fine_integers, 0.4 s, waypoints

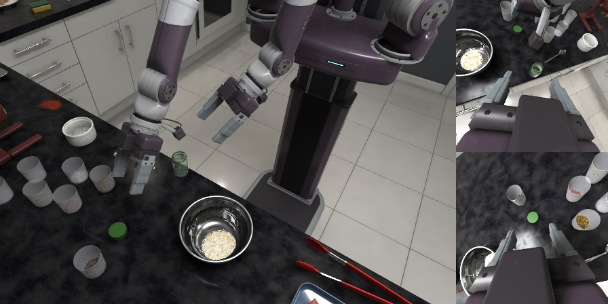R 669 -195 131, 61 0 -79, -20 -97 -15, 70. L 448 -120 172, 62 -39 -68, -48 -87 7, 80. Camera 892 207 670, -58 -36 -73, -55 83 3
66905,-19454,13149,-28788,3700,-9798,7000,44834,-12006,17188,25906,-6287,10947,8000

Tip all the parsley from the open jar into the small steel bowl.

71386,-18824,7424,-29419,-139,-10938,7000,47400,-16601,11988,21272,-7465,15373,8000
